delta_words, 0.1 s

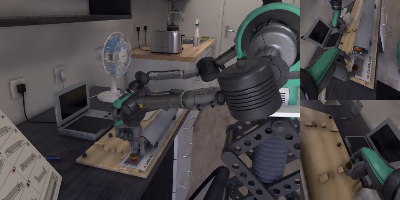R -126 474 1056, 1 100 0, -94 0 -35, 10, tips 15 29 124, 15 64 125, 6 44 70, -10 40 62, -21 40 56. L -58 437 772, 1 100 0, 32 -1 -95, 21, tips 15 -22 124, 15 -72 125, 7 -44 74, -10 -40 66, -21 -39 59. Base. Camera 511, 0 33 94, 100 0 0

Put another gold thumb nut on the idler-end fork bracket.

R right 24 up 27 away 8 close 10t501513496i502486496m500500497r500500497l500500499 L right 0 open 1t500500500i500500500m500500499r500500500l500500500 B500500500
